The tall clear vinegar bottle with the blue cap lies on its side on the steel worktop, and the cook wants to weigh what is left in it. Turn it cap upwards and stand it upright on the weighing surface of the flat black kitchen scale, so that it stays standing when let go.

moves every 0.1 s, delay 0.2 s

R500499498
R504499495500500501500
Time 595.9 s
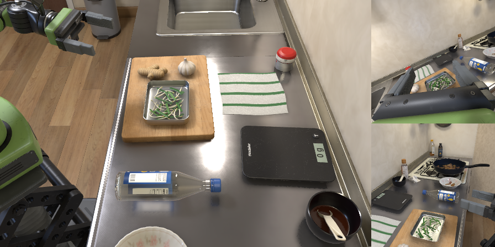C546 R446613430594507467466513407094e356564444

R511499489500499503500
R520500480500498506500
R528501471500497510500
R533502464500496513500
R535504459500496516500
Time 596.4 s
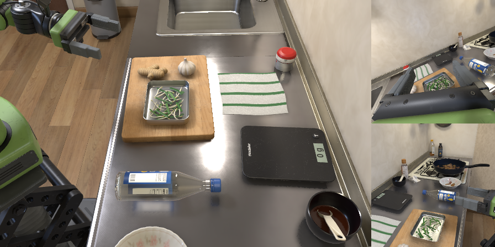C546 R452614425594512468467511406094e361562443

R534506458500495518500
R532507457500495518500
R529508457500495518500
R526509457500494519500
R524509458500494519500
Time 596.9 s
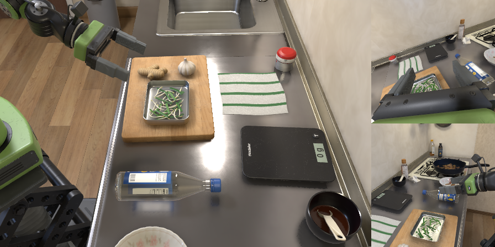C546 R471617405588539474472500404094e382546423

R523510457500494519500
R521512456500494519500
R519514455500493519500
R513517462501495516500e527510497
R507513475501497511500e525517524
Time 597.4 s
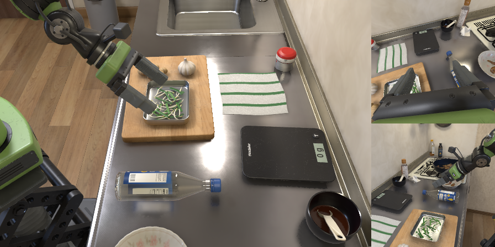C546 R482623386575563480481492402094e394539400

R504505486500498506500e522522539
R503501490500498503500e523526539
R503501489500498503500e526528531
R503503487500498504500e526526520
R503503487500499504500e524522509
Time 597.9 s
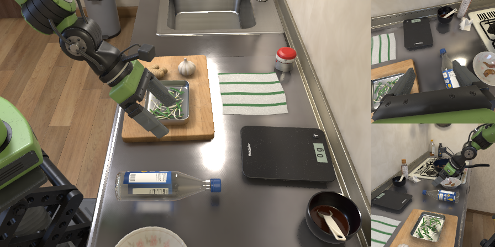C546 R487629373563576484489489401094e406548411

R503505487500499504500e521519503
R503507485500498505500e525521498
R505514475500498507500e537530489
R506518468500498508500e542533480
R504518472500498507500e533527479
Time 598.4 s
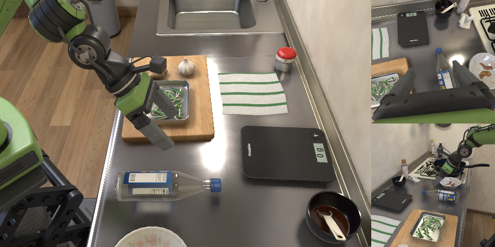C546 R490632366557581485493487401094e419560416

R501511481500498505500e519516484
R499505492e508508492
hold
hold
hold
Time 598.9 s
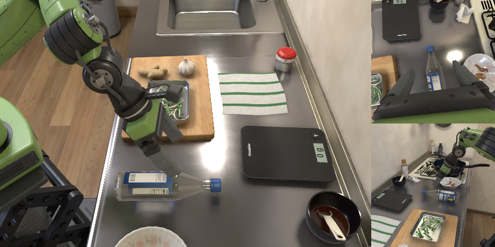C546 R492639356549586486497486401094e433571409

R499498499
hold
R498497499
R498497499
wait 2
R496504499500500503500
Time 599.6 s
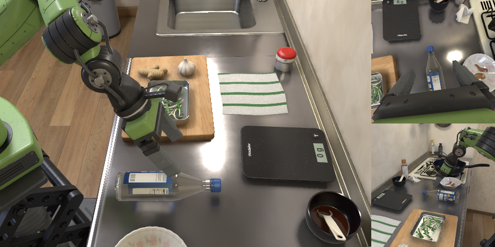C546 R491638356549586486497486401094e432571409

R493510498501501507500
R491516498502501512500
R489519498502502516500
R487521498502502518500
R487520499502502519500
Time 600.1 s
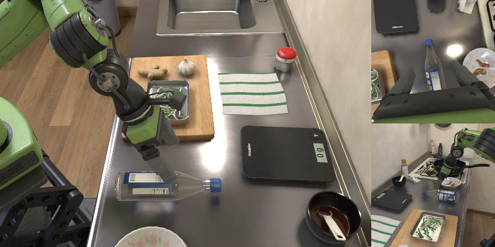C546 R489643355538592487497487401094e434572407

R488519498502502520500e511507476
R489519498503502520500e510506470
R489519499503501520500e510507465
R489520499503501520500e509511461
R491519499502502518500e509514459
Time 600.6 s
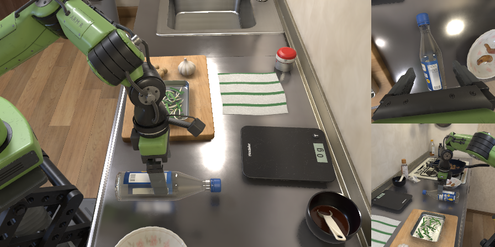C546 R483654354504599489498489401094e440576396

R492519498502502516500
R494517498501501510500
R495515498501500505500
R497508501501500502500
R498502500
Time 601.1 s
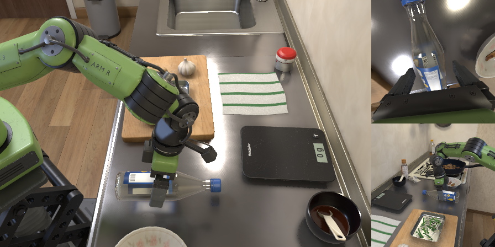C546 R479664353477597491498491400094e445584378

hold
hold
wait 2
R499499501
hold
R498499501
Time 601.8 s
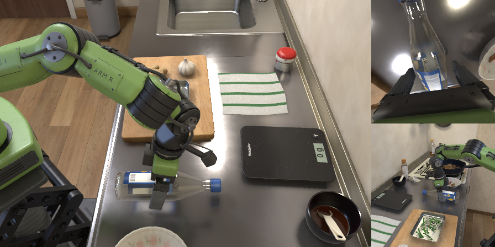C546 R479666354476597492498491400094e446586376

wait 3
R499499500500500500460
R499499500500500500460
R499499500500500500460
hold
hold
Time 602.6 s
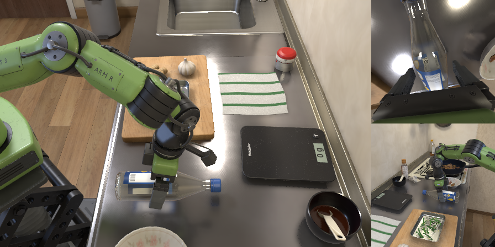C546 R479666354475597492498491400094e446586377

hold
hold
R499499500500500500460
R499499500500500500460
R499499500500500500460
R499499500500500500490
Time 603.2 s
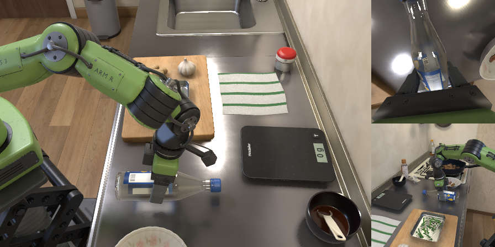C546 R479666354475597492498491400065e446586377

R499499500500500500490
R499493500500500499490
R500484500
R503470501500500496500
R508458502500500490500
R515451505500499484500
R521452507499499481500
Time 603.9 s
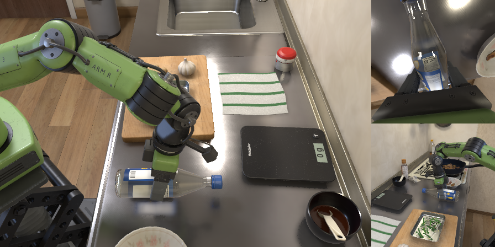C546 R480661354477597492498492400065e444583376

R526459508499499480500
R529466508500499480500
R530472509500499480500
R532475509500499480500
R533478511499499480500
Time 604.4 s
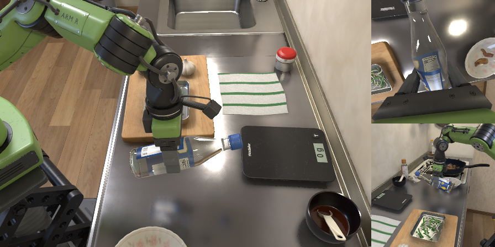C546 R492641358510599493497493400065e437569386

R533480511499499480500
R533484511500499479500
R534486510500499479500
R534488510500499480500
R534489511500499480500
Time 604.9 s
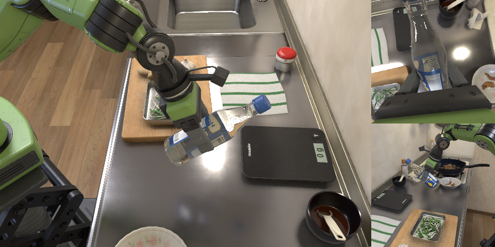C546 R510632364545589494497495400065e433566395

R535491512500499479500
R535493512500499479500
R536496512500499479500
R536497511500499480500
R537501512500499480500
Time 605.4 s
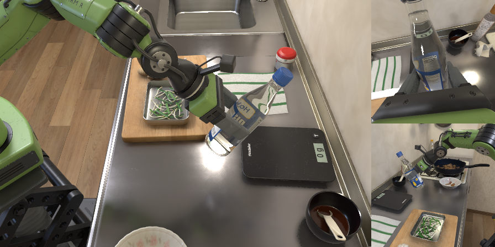C546 R529629370573568496497498400065e435570401

R538503513500499479500
R537510514500499479500
R535516513499499481500
R525520510500499485500
R513518506500500491500
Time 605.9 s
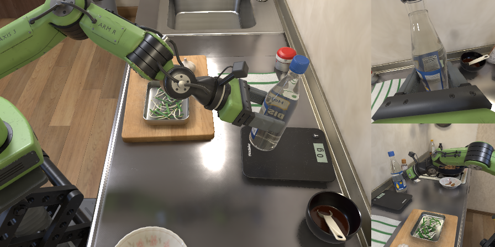C546 R549631377593538498498500400065e442585405

R503511501
hold
hold
R499496501
hold
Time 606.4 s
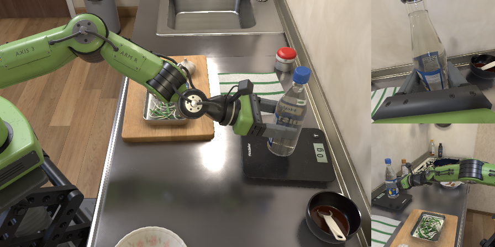C546 R556640380597525498498500400065e445598405

hold
R498498500
R498501500
R498504500
R498505500
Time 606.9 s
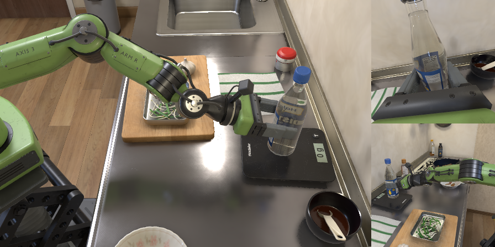C546 R557641380597525499499500400065e445599405

R498504500500500498500
R498503500
R498502500
R498500499
hold
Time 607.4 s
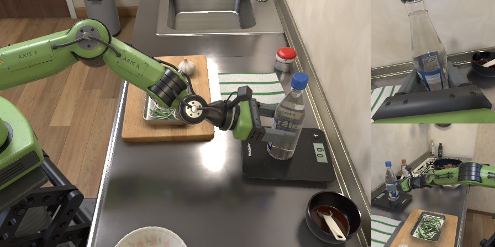C546 R557645380597524499499500400065e446602405

hold
hold
hold
hold
R497496500
